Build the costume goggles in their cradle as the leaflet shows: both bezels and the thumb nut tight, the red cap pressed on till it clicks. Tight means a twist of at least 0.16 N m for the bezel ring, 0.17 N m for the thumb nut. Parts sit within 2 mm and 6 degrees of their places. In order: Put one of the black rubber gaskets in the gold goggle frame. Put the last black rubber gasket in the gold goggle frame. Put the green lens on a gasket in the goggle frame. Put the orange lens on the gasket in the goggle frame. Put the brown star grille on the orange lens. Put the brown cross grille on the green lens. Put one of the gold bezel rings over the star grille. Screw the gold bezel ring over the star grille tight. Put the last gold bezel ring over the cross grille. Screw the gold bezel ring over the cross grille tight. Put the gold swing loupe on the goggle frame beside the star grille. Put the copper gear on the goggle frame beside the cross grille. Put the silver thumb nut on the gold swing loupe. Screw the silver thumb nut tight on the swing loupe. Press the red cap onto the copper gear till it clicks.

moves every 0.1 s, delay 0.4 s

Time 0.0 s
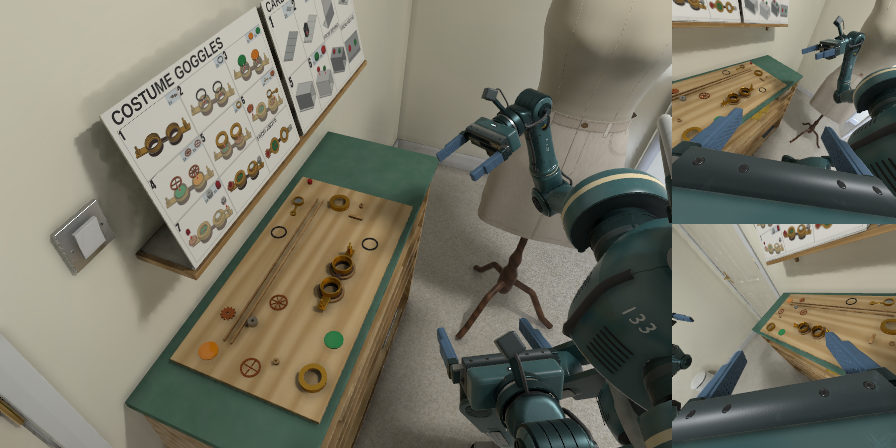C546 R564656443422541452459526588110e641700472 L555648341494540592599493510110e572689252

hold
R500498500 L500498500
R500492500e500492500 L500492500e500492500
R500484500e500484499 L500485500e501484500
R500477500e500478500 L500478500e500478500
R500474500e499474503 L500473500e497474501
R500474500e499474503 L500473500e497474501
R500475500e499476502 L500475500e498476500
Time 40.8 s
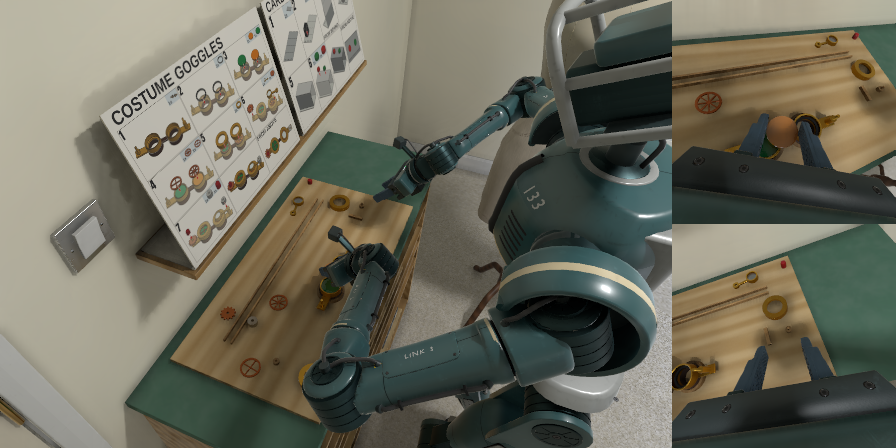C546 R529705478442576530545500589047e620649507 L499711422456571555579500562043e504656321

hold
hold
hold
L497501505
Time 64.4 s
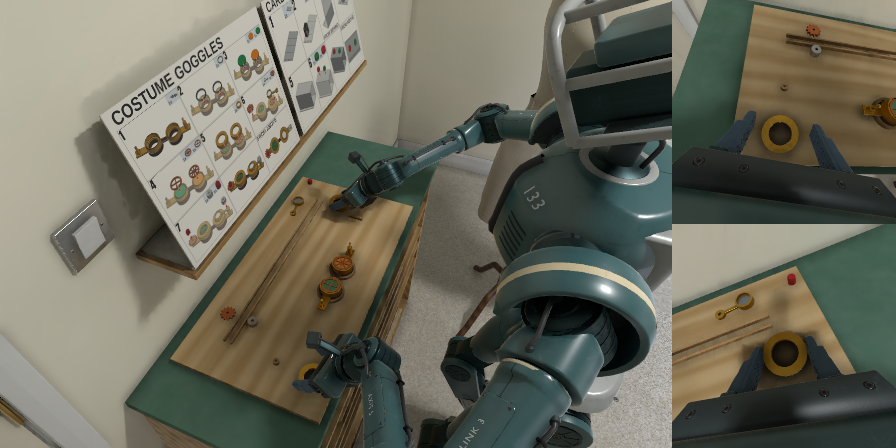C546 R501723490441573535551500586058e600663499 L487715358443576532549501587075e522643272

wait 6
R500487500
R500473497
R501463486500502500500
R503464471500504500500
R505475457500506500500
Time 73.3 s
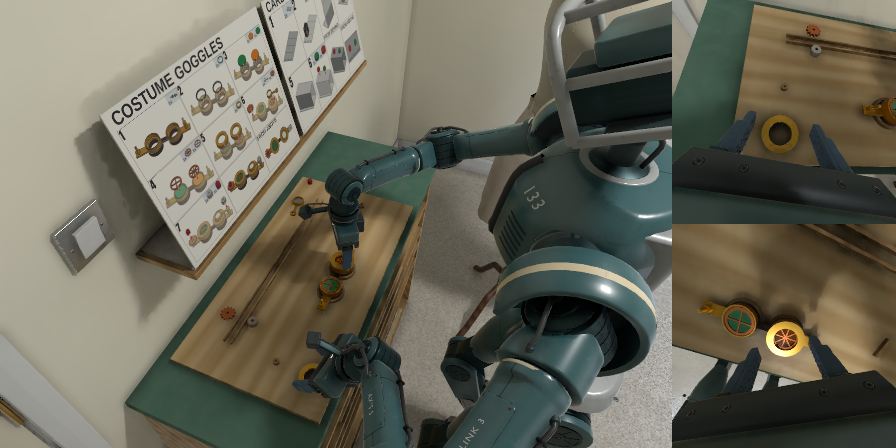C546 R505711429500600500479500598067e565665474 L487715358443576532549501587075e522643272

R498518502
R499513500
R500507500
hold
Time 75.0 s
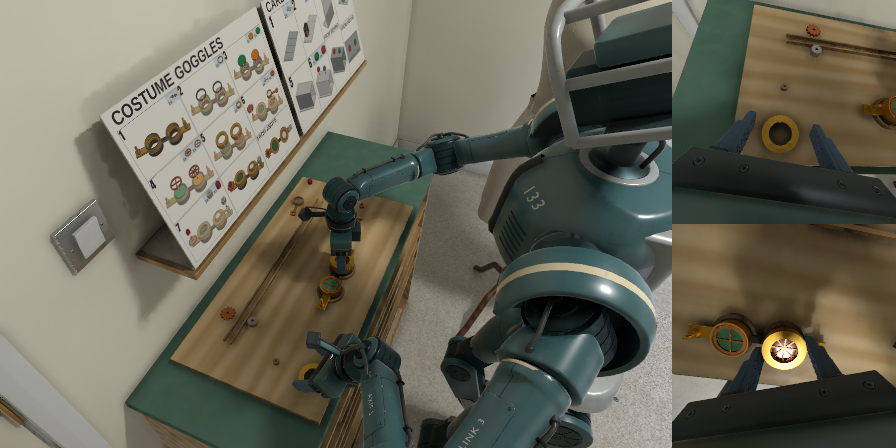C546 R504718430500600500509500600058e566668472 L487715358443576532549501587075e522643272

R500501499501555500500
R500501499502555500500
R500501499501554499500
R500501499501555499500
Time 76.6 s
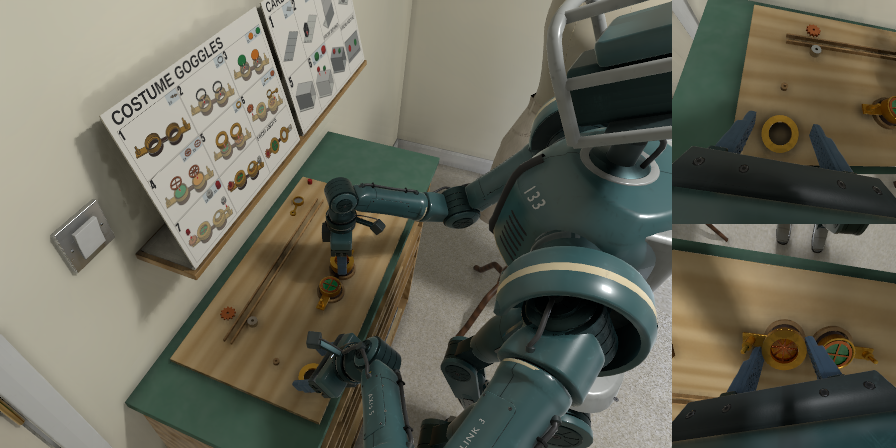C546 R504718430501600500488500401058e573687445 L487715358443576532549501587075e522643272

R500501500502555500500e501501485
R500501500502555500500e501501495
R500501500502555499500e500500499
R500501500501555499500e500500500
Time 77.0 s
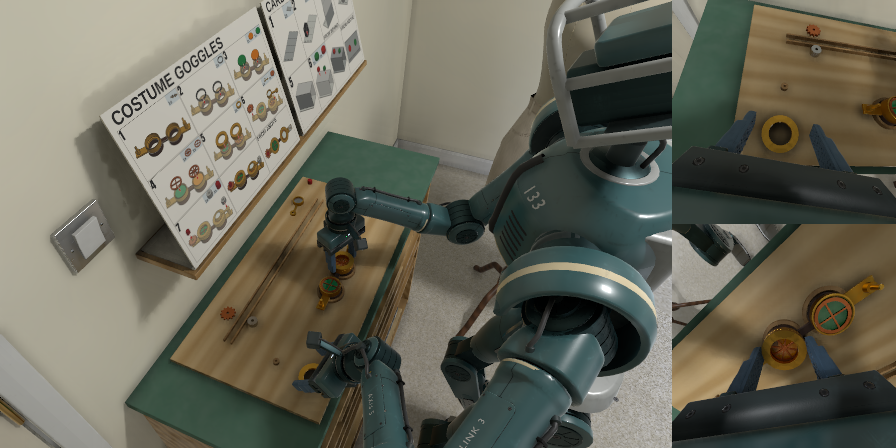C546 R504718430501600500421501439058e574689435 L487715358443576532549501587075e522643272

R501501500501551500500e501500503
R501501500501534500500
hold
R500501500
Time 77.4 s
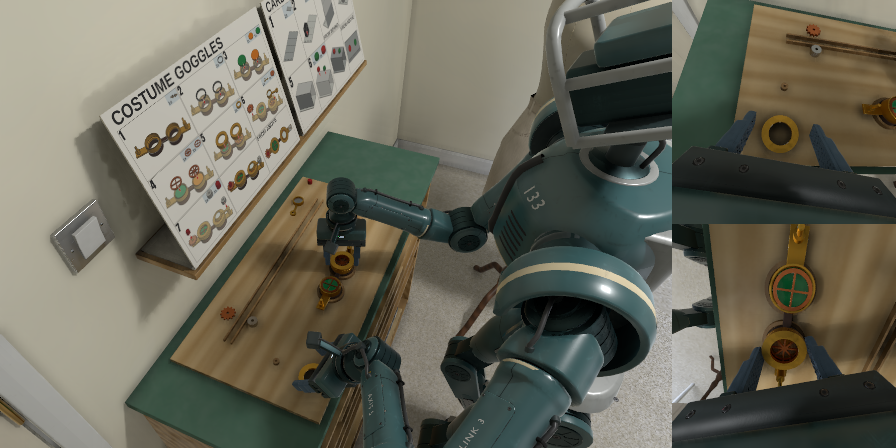C546 R504718430500600500401500513058e574689430 L487715358443576532549501587075e522643272

hold
R500501500500500500509
hold
hold
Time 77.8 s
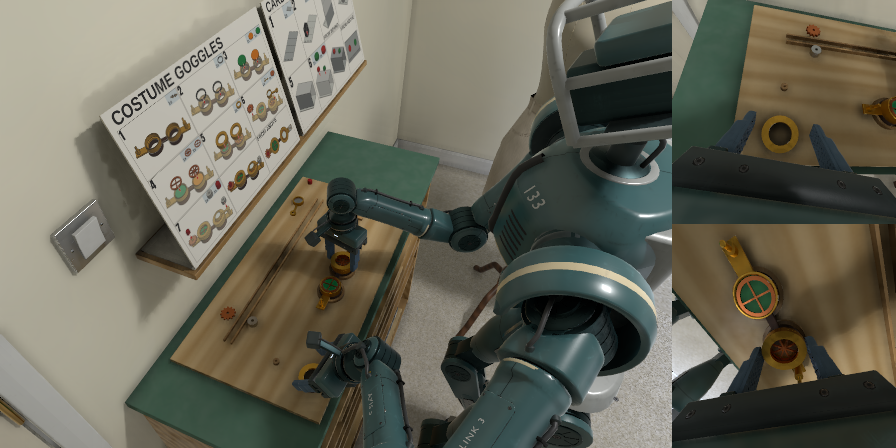C546 R504718430500600500419500559058e575689430 L487715358443576532549501587075e522643272

R500500500500499500500
R498497500e498500510
R497488500500499501500e494495542
R499481501500500501500e491487561
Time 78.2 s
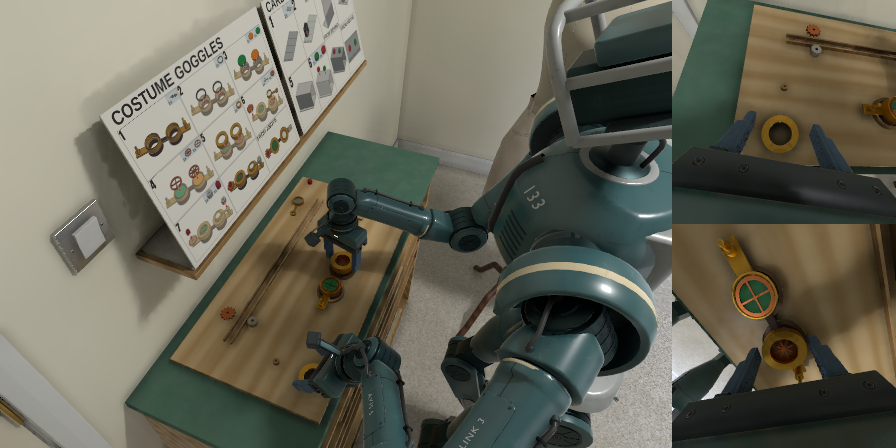C546 R504719430500600500419500559067e575689430 L487715358443576532549501587075e522643272

R502483502500488500500e491482558
R501491501499467500500e493484540
R500497500499451500500e494484532
R499499500499445500500e492477537
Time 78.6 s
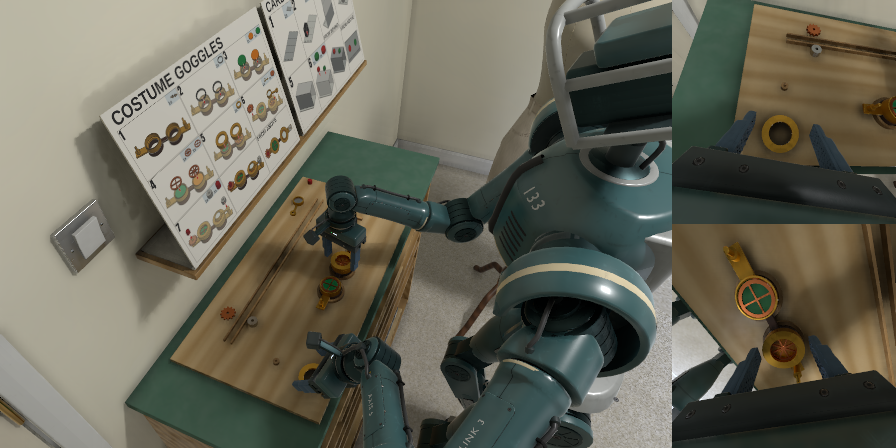C546 R503715430500600500419499558067e573689437 L487715358443576532549501587075e522644272

R500500501499444500500e491475535
R500500501499445499500
R500499500499445499500
R499499500499445500500
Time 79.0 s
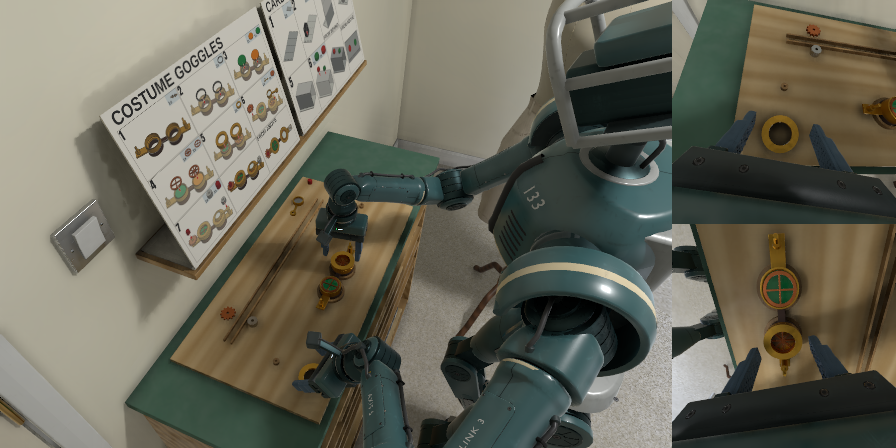C546 R504712430500600500401500512067e570682456 L487715358443576532549501587075e522643272

R499500500499445500500
R500500500499444500500
R500500501500445500500e496485512
R499500500499444500500
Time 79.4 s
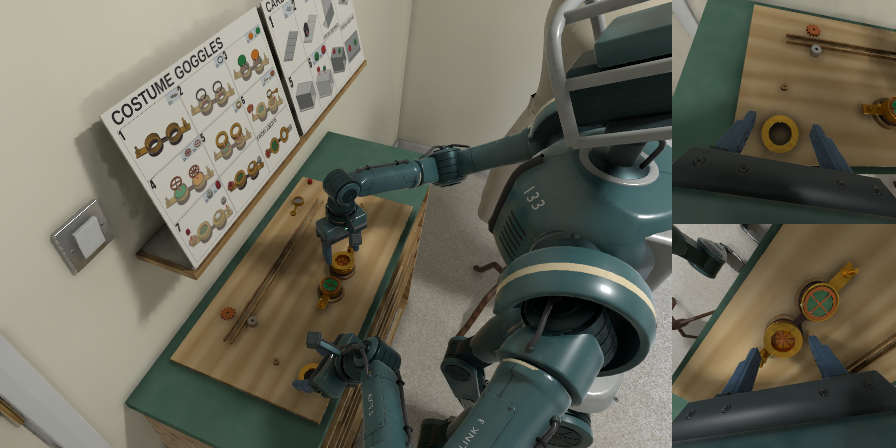C546 R504712430500600501423501437067e567673467 L487715358443576532549501587075e522643272

R499500500499444500500
R500500500500445500500
R500499500500444500500
R500499500499445500500
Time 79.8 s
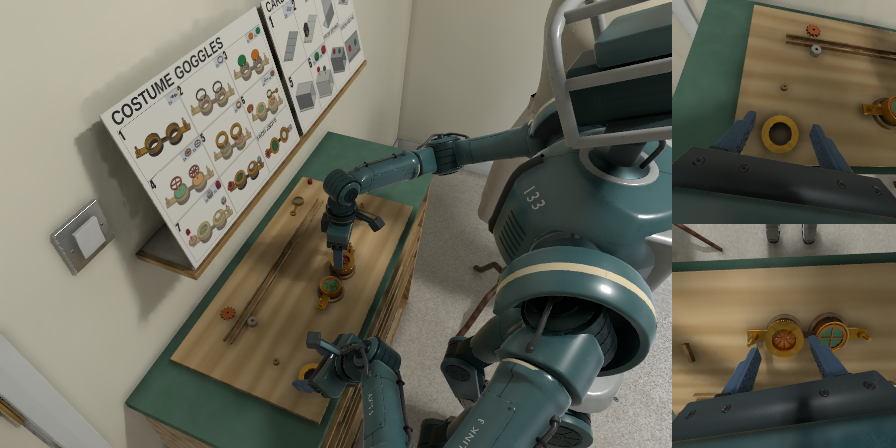C546 R504712430500600501492501400067e566668472 L487715358443576532549501587075e522643272

R500500500499445500500
R500500500500444500500
R500500500500444500500
R499499500500444500500e496486505
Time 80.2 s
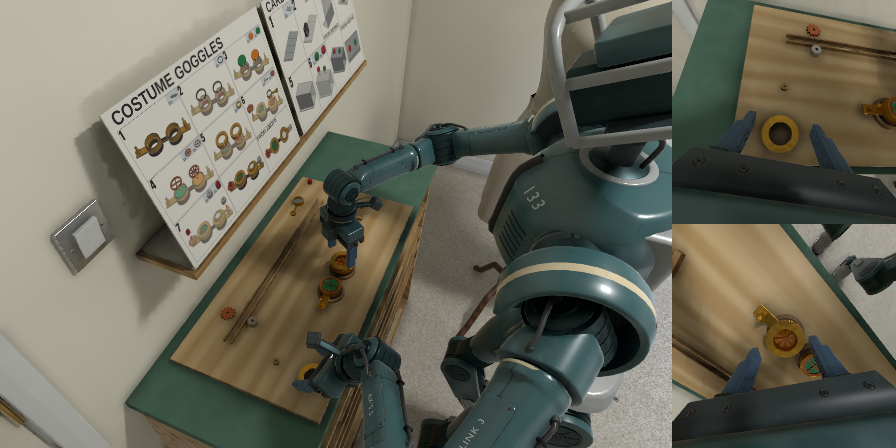C546 R504712430499600500566501425067e564663475 L487715358443576532549501587075e522643272

R500500500500444500500
R500500500500444500500
R500504500500456500500e499499500
R500509500500478499500
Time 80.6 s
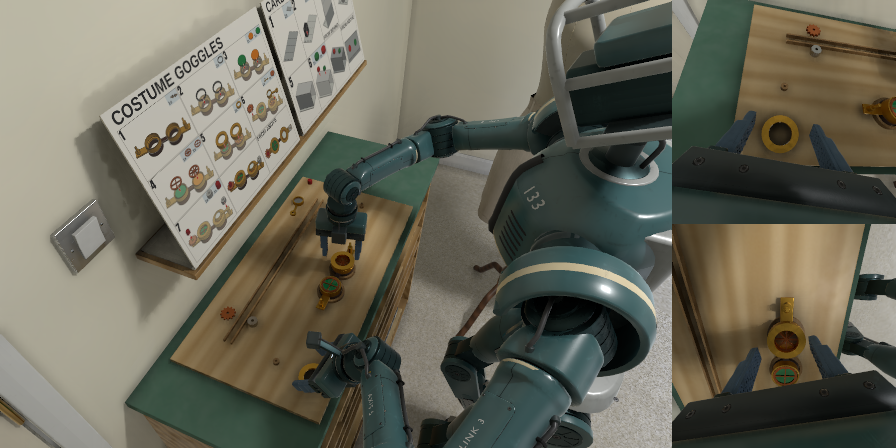C546 R504712430499600500600501495067e563659477 L487715358443576532549501587075e522643272

R500514500
R500515500500500500500
R500512500
R500507500
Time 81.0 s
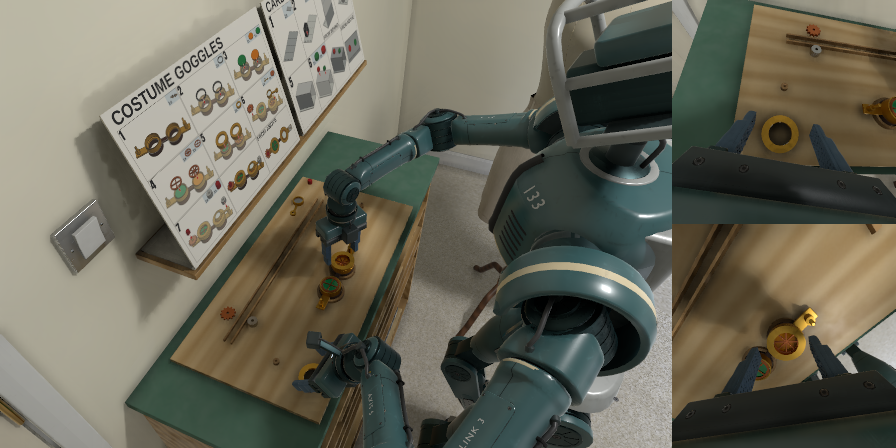C546 R504713430499600500580500560067e562655478 L487715358443576532549501587075e522643272

hold
hold
hold
R500499500500500500489
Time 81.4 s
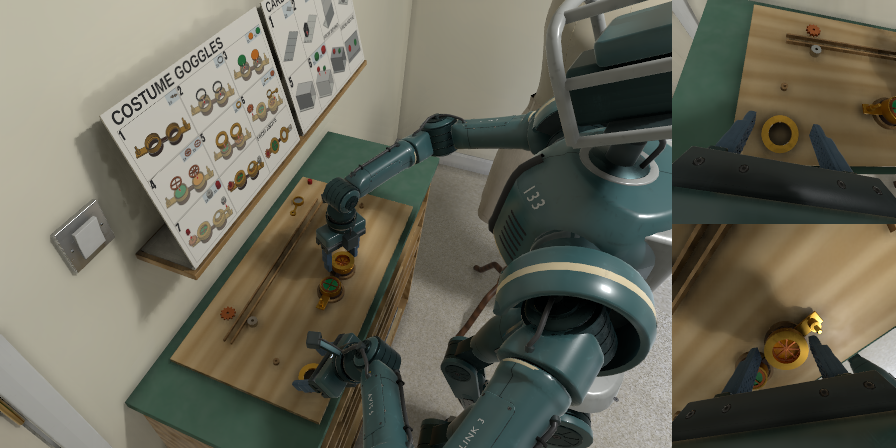C546 R504719430500600500579500561067e562657477 L487715358443576532549501587075e522643272

hold
R500500500
hold
R500500499500512500500
R500500499500533500497
R500500499500548501500
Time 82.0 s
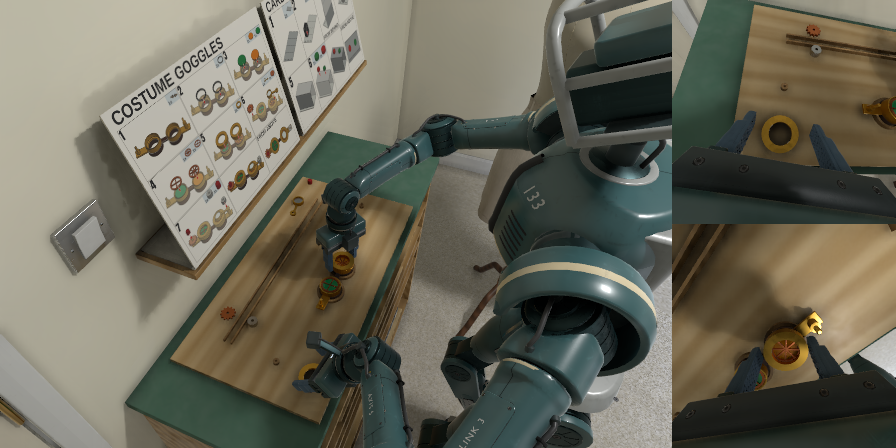C546 R504719430500600500579500561059e562658477 L487715358443576532549501587075e522643272

R499500499500554501500
R499501499500555501500
R499501499500555501500
R498501499500556501500
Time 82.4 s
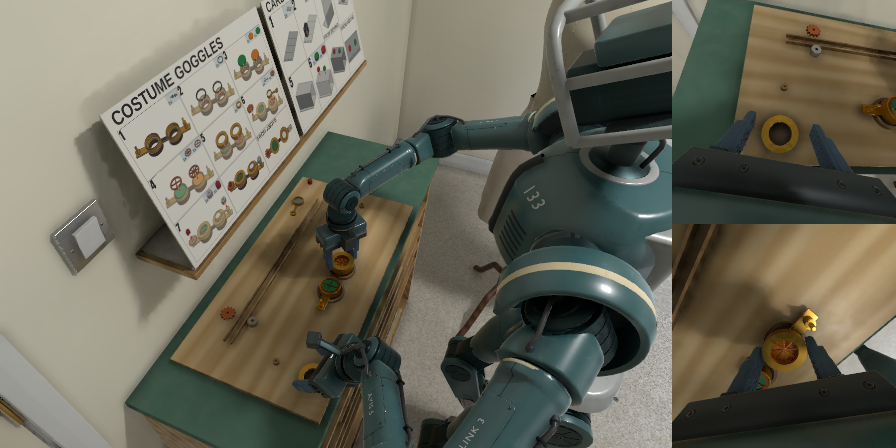C546 R504719430500600500590500543058e563659477 L487715358443576532549501587075e522643272

R498501499500555501500
R497501500500555501500
R497501501501555501500e503510494
R498501501501556501500
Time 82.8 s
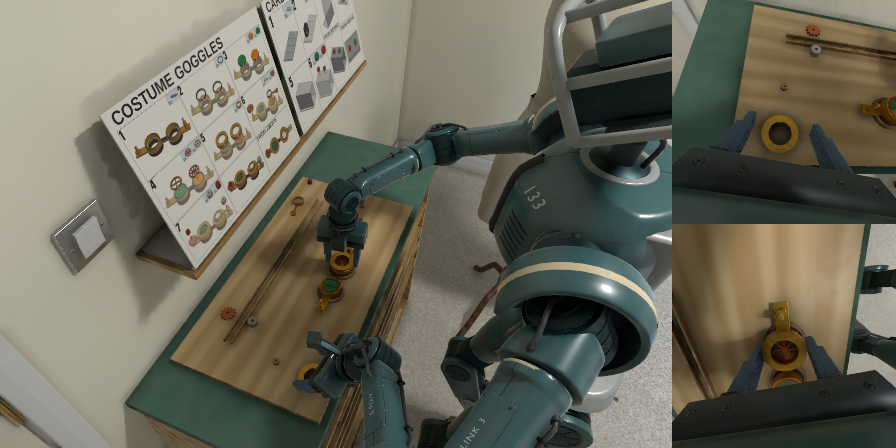C546 R504719430500600501594500467058e565664475 L487715358443576532549501587075e522643272

R498501501501556501500
R498501502501555501500
R498501502501556501500
R498501502501556501500
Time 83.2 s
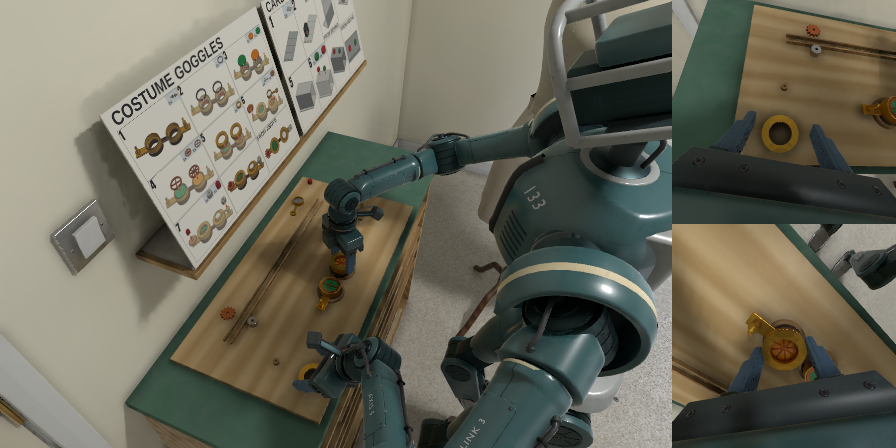C546 R504719430500600500544500410058e566669472 L487715358443576532549501587075e522643272

R498501502502556501500
R498502502502555500500e504510488
R499502502501555500500
R499502502501555500500
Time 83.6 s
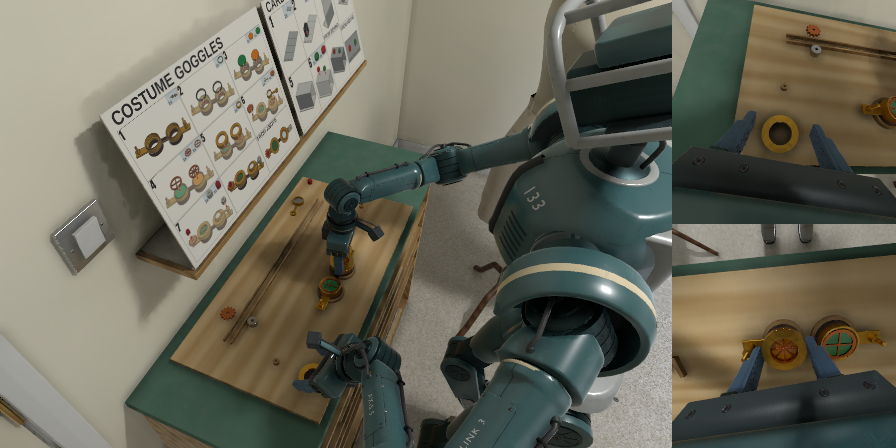C546 R504719429500600500467500406058e568674468 L487715358443576532549501587075e522644272

R499502502501555500500
R500502502501556500500
R500502502502555500500
R500502502501543500500e503507487
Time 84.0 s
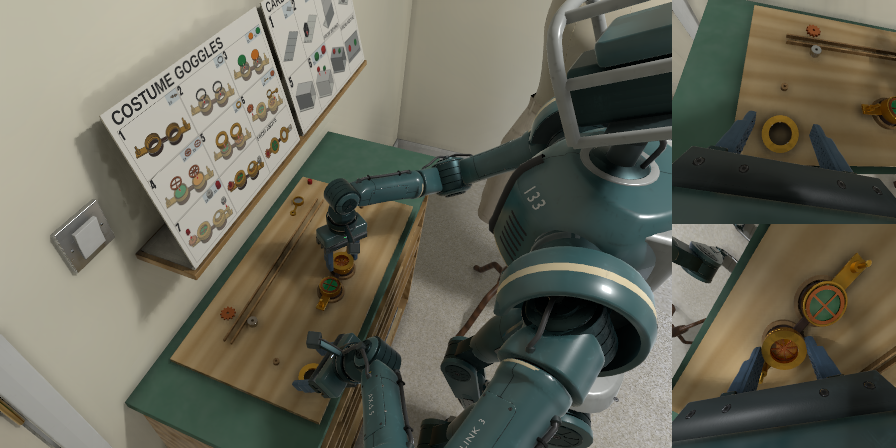C546 R504719429500600500410500457058e570679463 L487715358443576532549501587075e522643272

R500502501501523500500
hold
hold
hold
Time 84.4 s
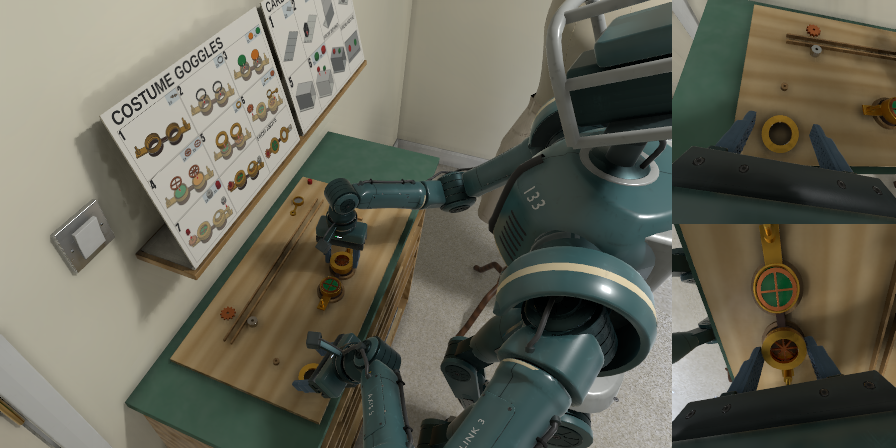C546 R504719430500600500406500534058e572684455 L487715358443576532549501587075e522643272

R500500500
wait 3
R500500500500500500510
hold
hold
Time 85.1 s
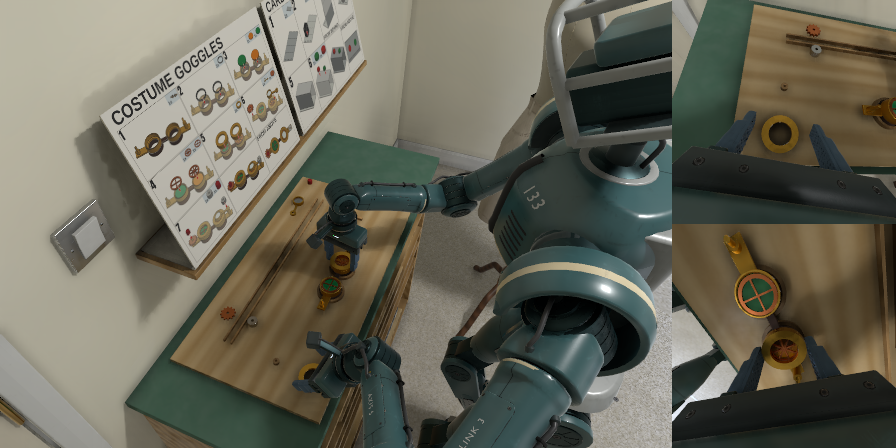C546 R504719430500600501415499552058e572685453 L487715358443576532549501587075e522643272

hold
R500496501
R500485501
R500479502499492500500
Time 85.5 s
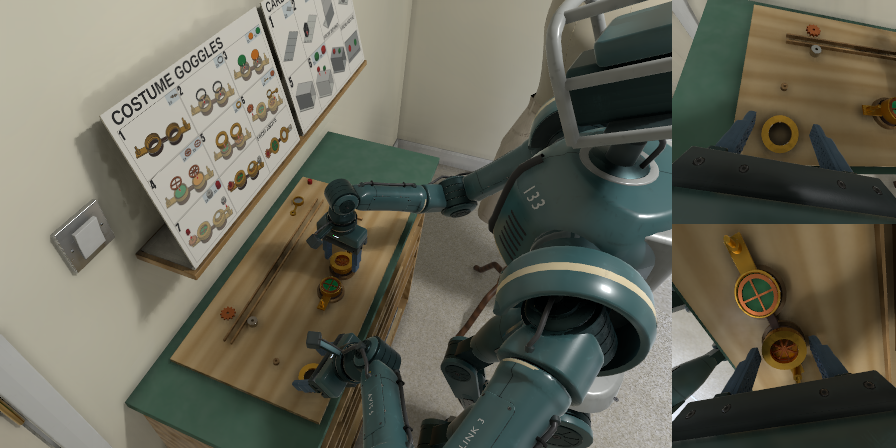C546 R504719430500600501415499552068e572685453 L487715358443576532549501587075e522643272

R500486501499471499500
R500496501500454499500e493482528
R500500501500447500500e492474537
R500499502499446500500
R500500500499446499500
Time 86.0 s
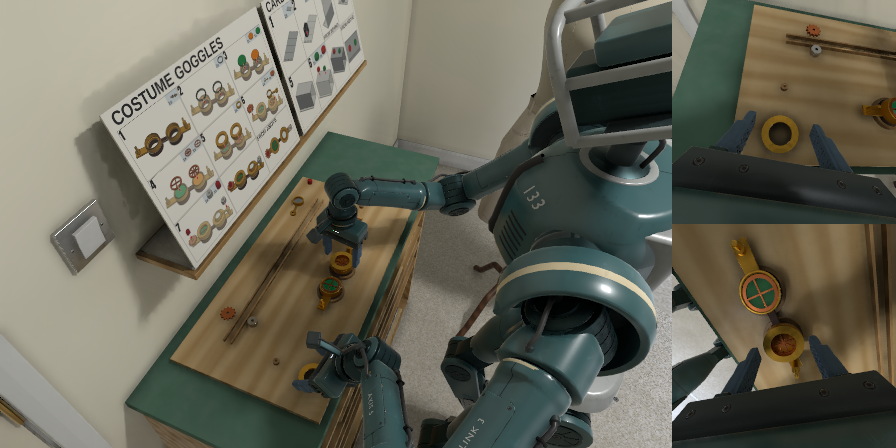C546 R504714430499600500413500549068e571683454 L487715358443576532549501587075e522643272

R500500499499445499500
R500500500499445500500e496485515
R500500501499445500500
R500500501499445500500 L500500500
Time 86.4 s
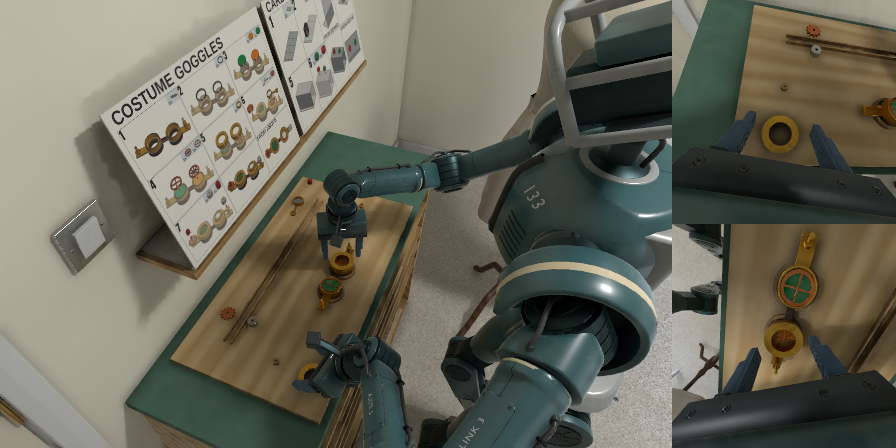C546 R504713430500600501402500480068e568675465 L487715358443576532549501587075e522643272

R499500500499446500500
R499499500499446500500
R500499500500446500500
R500500500500445500500
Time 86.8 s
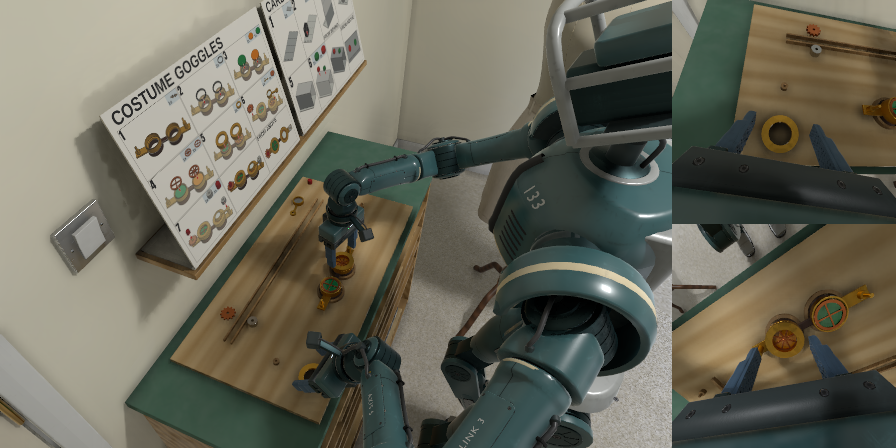C546 R504713430500600501438500422068e566669471 L487716358443576532549501587075e522643272

R500500500500445500500
R500500500500446499500
R500500499499445499500e496487506
R500500500499445500500
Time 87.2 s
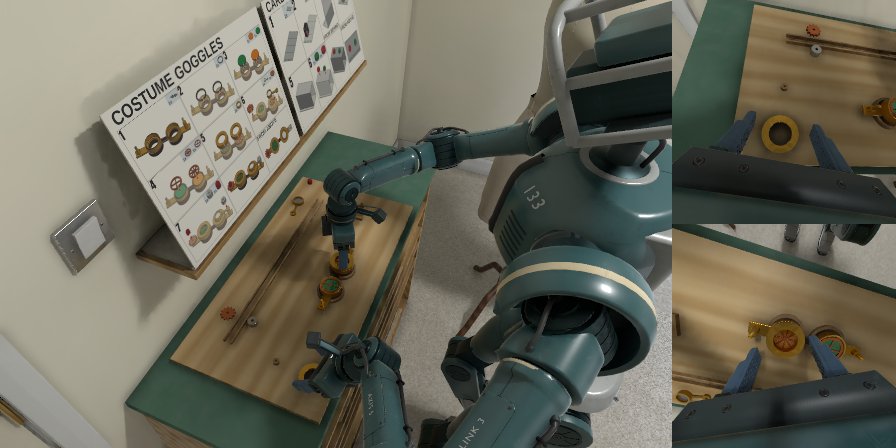C546 R504713430499600500512500401068e565664474 L487715358443576532549501587075e522643272

R499499500499446500500
R500500500500445500500
R499500500500445500500
R500500500500446500500
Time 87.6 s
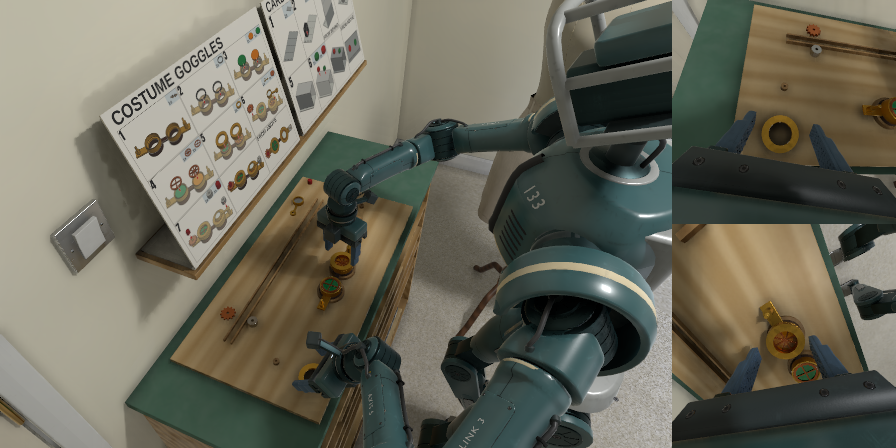C546 R504713430500600501579501439068e563660477 L487715358443576532549501587075e522643272

R500502500499453500500
R501508500499473500500
R500513501
R500516500
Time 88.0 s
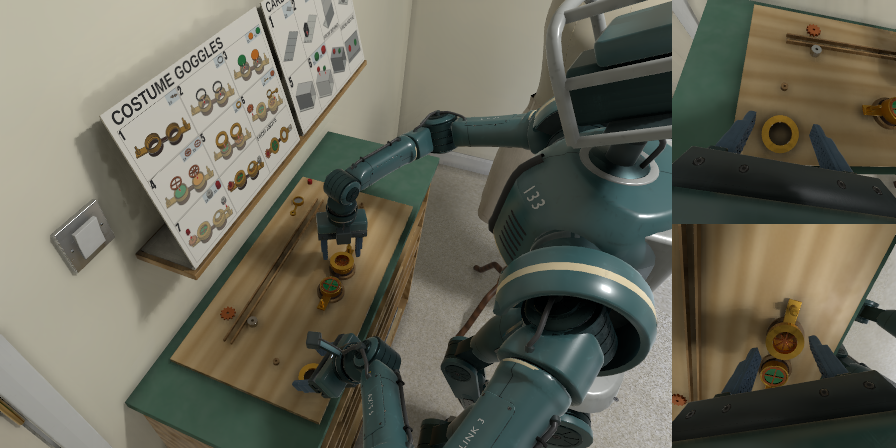C546 R504713430500600500597500522068e562656478 L487715358443576532549501587075e522643272

R500513499
R500508499
hold
hold
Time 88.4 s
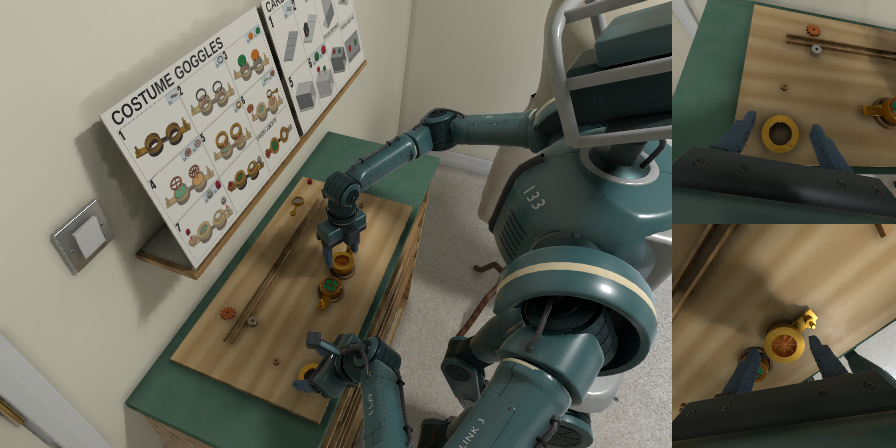C546 R504716430500600499579501562068e562655479 L487715358443576532549501587075e522643272

hold
R500500501501500500488
hold
R500499500500500500500
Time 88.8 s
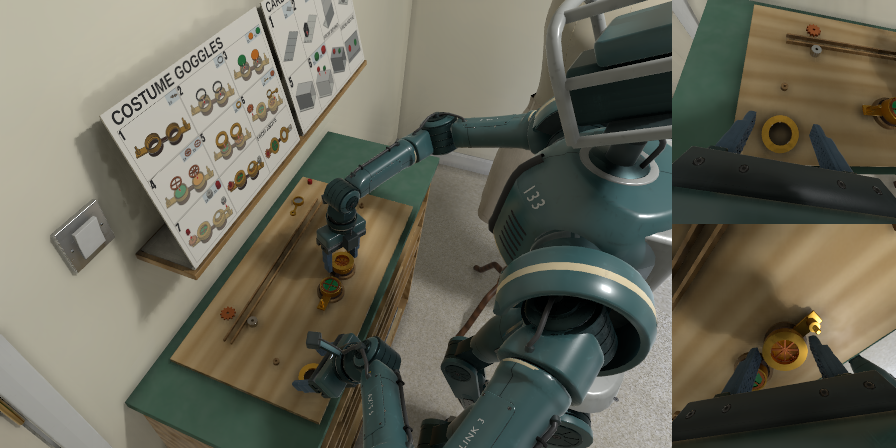C546 R504719430499600499579501561068e562657478 L487715358443576532549501587075e522643272

hold
R500499500500508500500
R500500500500529500500
R500500500500546500500
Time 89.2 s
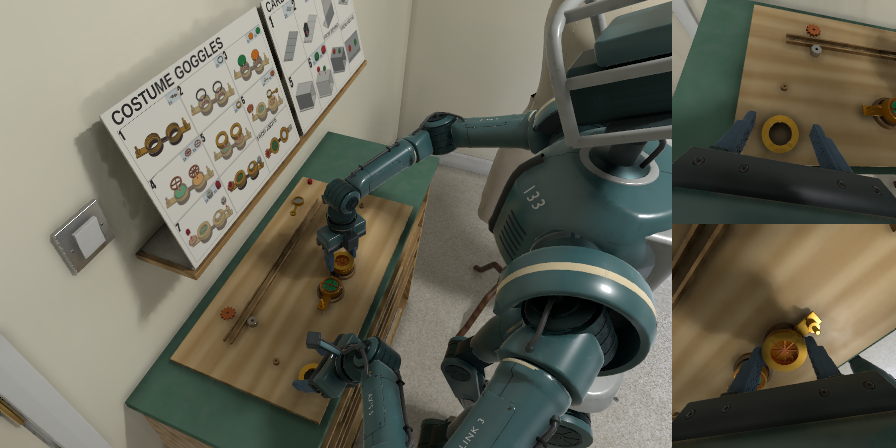C546 R504719430499600500579500561058e562657478 L487715358443576532549501587075e522643272

R500500499500554500500
R500500499500555500500
R499500499500554500500
R499500499500555500500
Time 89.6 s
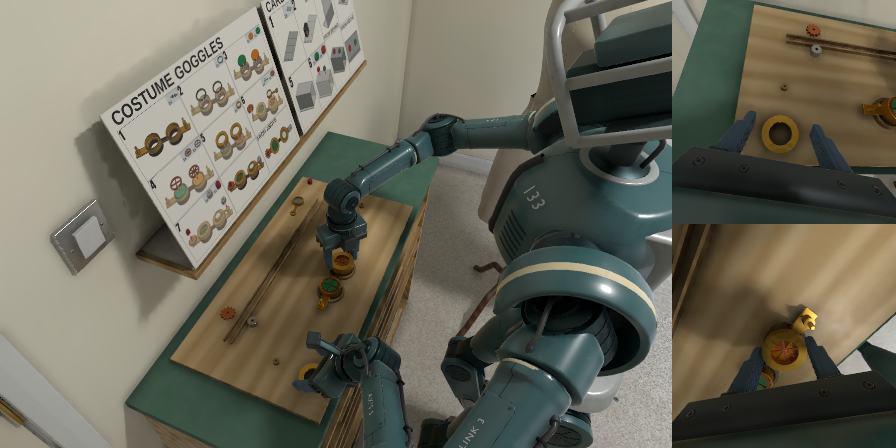C546 R504719430500600500588500547058e563658477 L487715358443576532549501587075e522643272

R499500499500555500500
R498500499500555500500
R498500500500554500500
R497500500500554500500
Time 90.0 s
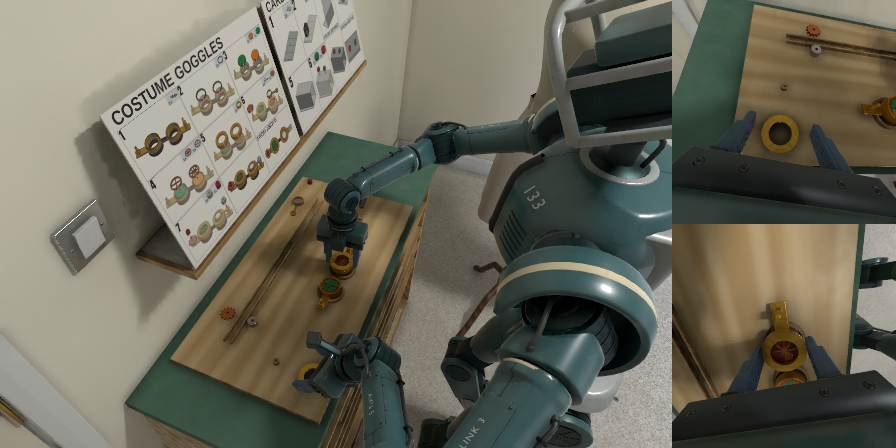C546 R504719430500600500593500462058e564662476 L487715358443576532549501587075e522643272

R497501500501555500500
R497501501501556501500e504510493
R497501501501555501500
R498501502501555501500
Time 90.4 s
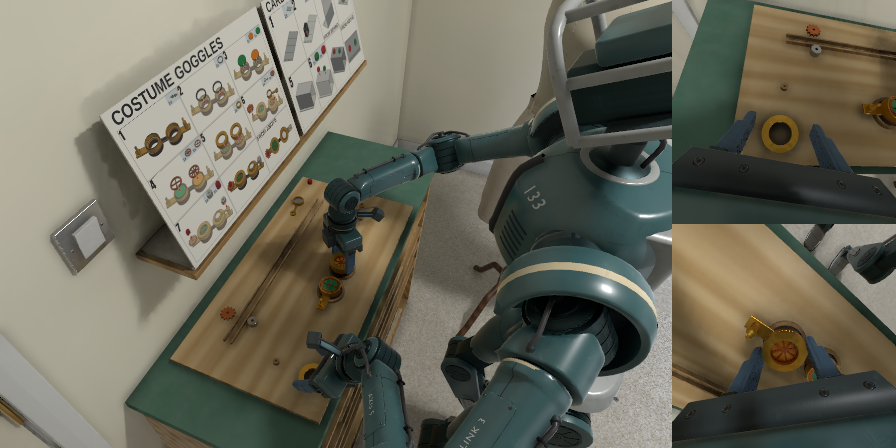C546 R505719430501600499539499408058e566667473 L487715358443576532549501587075e522643272

R498501502501555500500
R498501502501555500500
R498502502501556500500
R499502503501555501500
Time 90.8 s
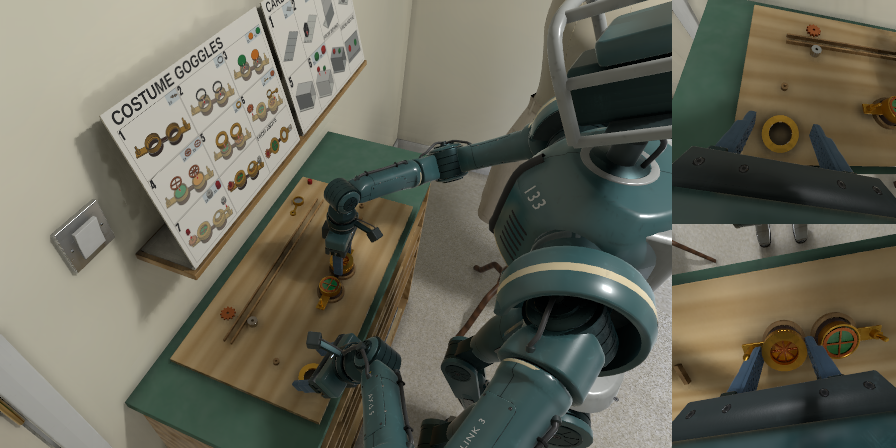C546 R505719429501600499470499405058e568672470 L487715358443576532549501587075e522643272

R499502503501554500500e506511488
R499502503501555500500
R499502502501555500500
R500502502501547500500
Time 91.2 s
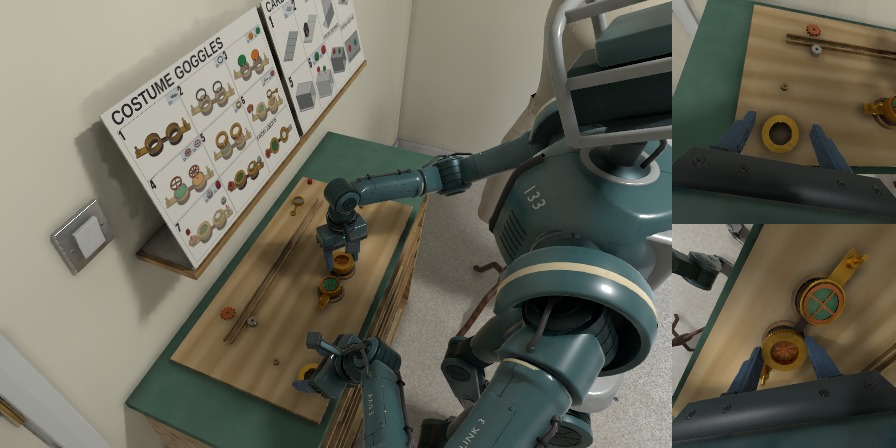C546 R504719429500600498407499463058e570678464 L487715358443576532549501587075e522643272

R500501502501527500500
R501501502
hold
hold
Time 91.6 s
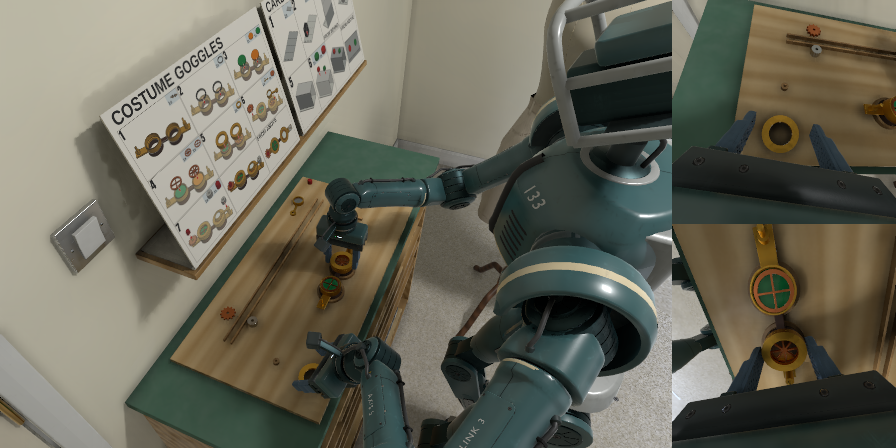C546 R504719429499600498408499539058e572683458 L487715358443576532549501587075e522643272

R500500500500500500500
hold
hold
hold
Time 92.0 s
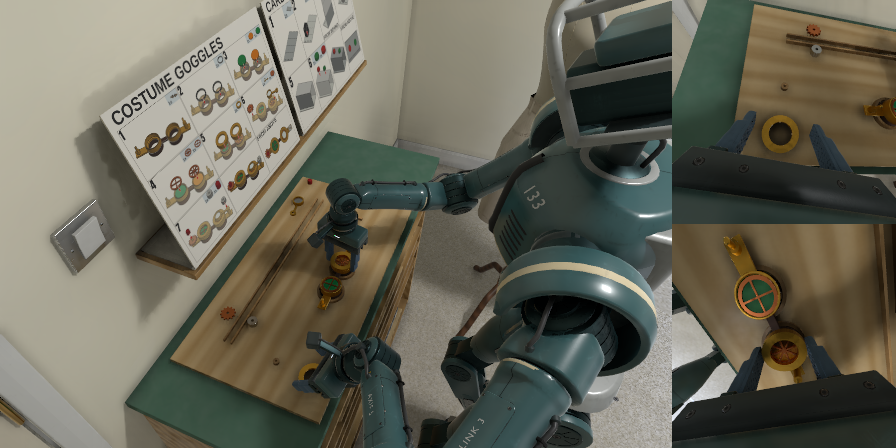C546 R504719429498600499415499552058e573684455 L487716358443576532549501587075e522643272

R500500500500500500509
hold
R500500500
hold
hold
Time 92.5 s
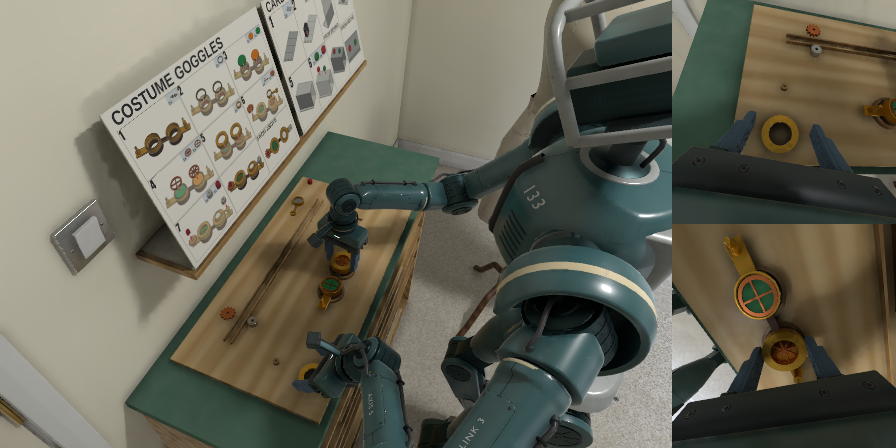C546 R504719429498600499415499552058e573684455 L487715358443576532549501587075e522643272

R500492501501499499500
R501480503501499498500
R500479502501486499500
R500488501501465500500e492486519
R500498501500450500500e493481527
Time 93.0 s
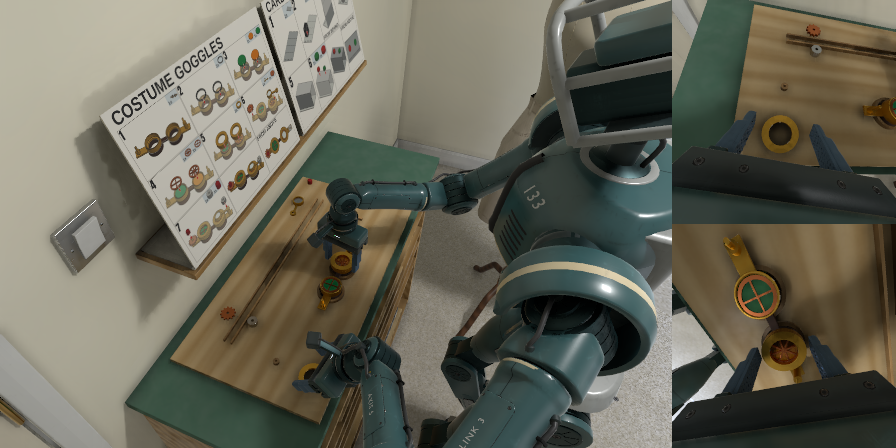C546 R504719430498600499415499553067e573684455 L487715358443576532549501587075e522643272

R500500502500446499500
R500500501499446499500
R500500500499446500500
R500500500499446500500
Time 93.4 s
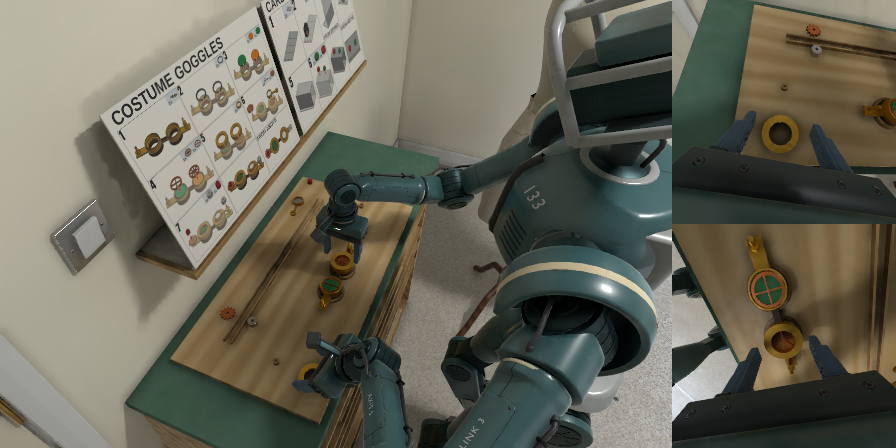C546 R504713430500600501405499531067e570681458 L487716358443576532549501587075e522643272

R499500500499445500500e495485514
R499500500499446500500
R500500501500446500500
R500499500500446500500
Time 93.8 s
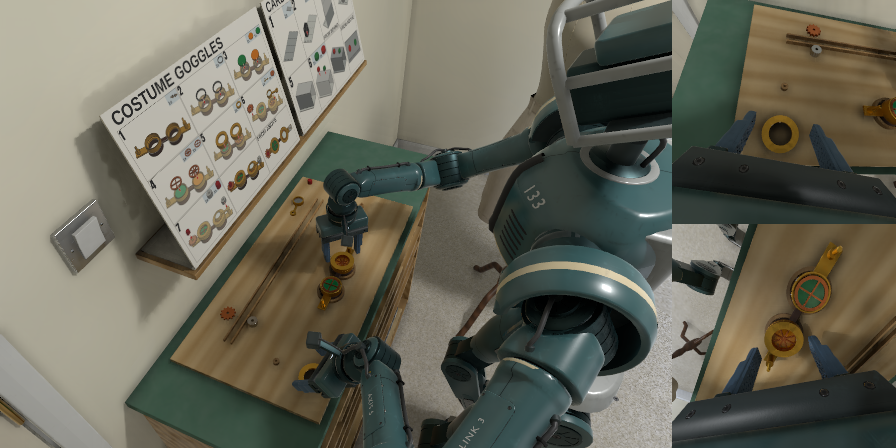C546 R504713430500600501411500455067e568674466 L487716358443576532549501587075e522643273

R500499500499446500500
R500500500499446499500
R500500500500446500500
R499500500500445500500
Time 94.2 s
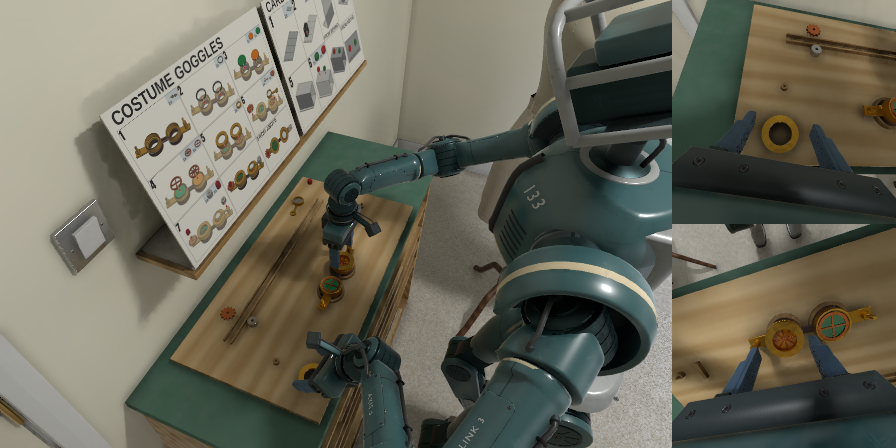C546 R504713430499600500460500408067e566669472 L487716358443576532549501587075e522643273

R500500499500445500500e495486507
R500499500499446500500
R500499500499446500500
R500500500500445500500
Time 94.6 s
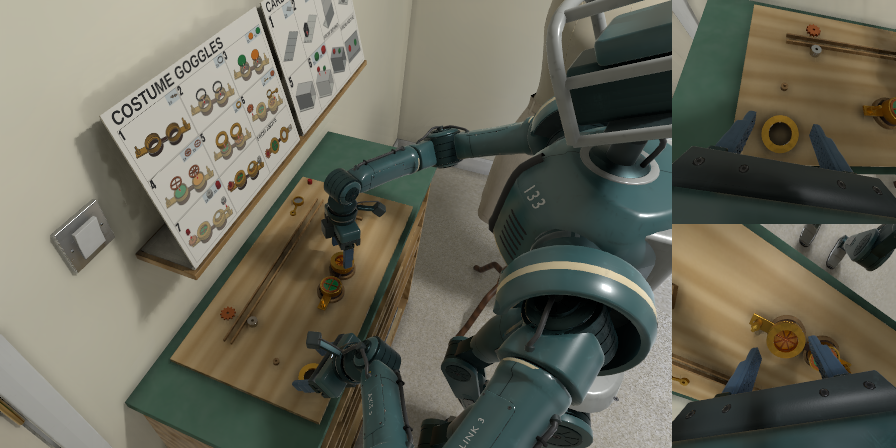C546 R504713431499600500545501411067e565664475 L487715358443576532549501587075e522643272

R500500500500445500500
R500500500500445500500
R500500500500446499500
R499504500500460500500
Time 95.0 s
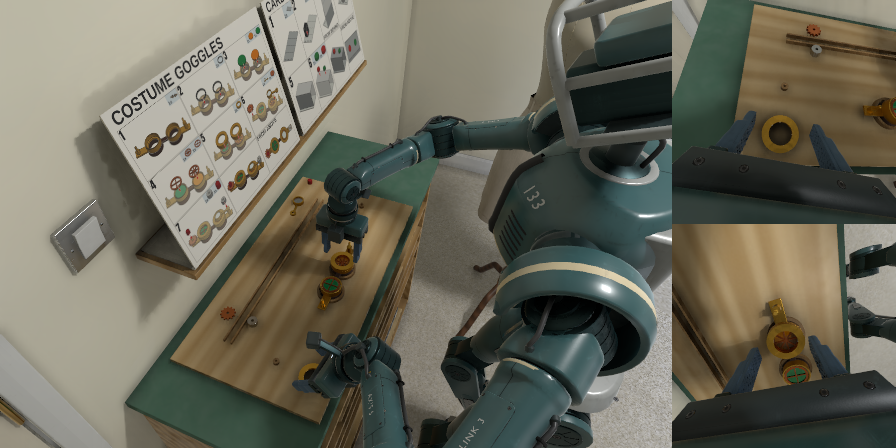C546 R504713430499600499595501469067e563659478 L487716358443576532549501587075e522643272

R500510500499481500500
R501515500
R500516500
R500512500500500500500
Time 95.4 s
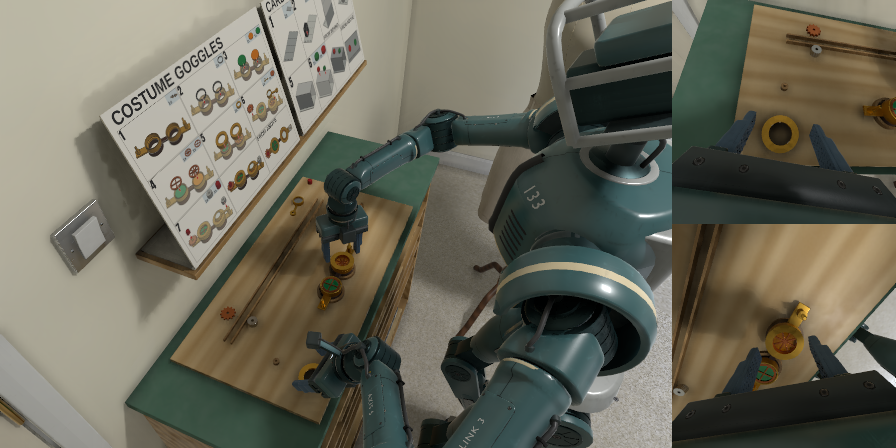C546 R504713430500600500588500547067e562655479 L487715358443576532549501587075e522643272

hold
hold
hold
R500500500500500500489
